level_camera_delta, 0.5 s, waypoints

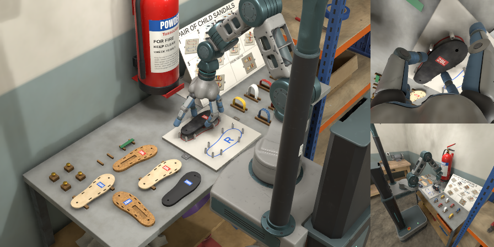R 54 1211 1517, -13 99 -11, 61 -1 -79, 52, tips 0 -26 157, 103 0 153, 0 44 157, -102 0 154. Base. Camera 1263, 0 63 77, 100 0 0

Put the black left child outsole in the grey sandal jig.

R499520499508500490485t500501500i500500500m500498500r500500500
